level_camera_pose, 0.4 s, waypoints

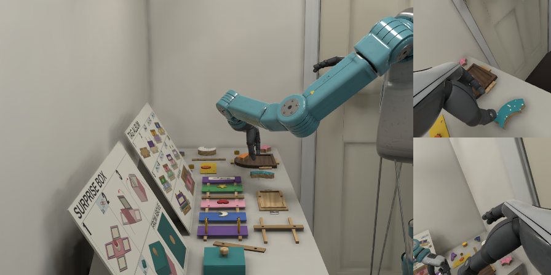R 434 235 1924, -76 35 -55, -64 -24 73, 96, tips 15 -12 123, 21 106 124, 4 106 125. L 155 478 1726, 20 98 -4, -34 3 -94, 23, tips 14 -21 124, 15 -74 125, 6 -43 74. Base. Camera 552, 0 24 97, 100 2 0
R609559731424535445436476573096t500500500i500500500m500500500 L539619682520598496466503406023t500500500i500500500m500500500 B500500500

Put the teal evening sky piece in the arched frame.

L544633677520598494461503408023t500499500
